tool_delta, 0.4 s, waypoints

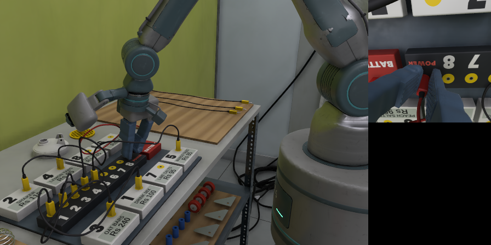R -140 377 767, -18 97 14, -68 -2 -73, 11. Base. Camera 1283, 0 36 93, 100 0 0

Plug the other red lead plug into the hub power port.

R499501501500500500515 B500500500
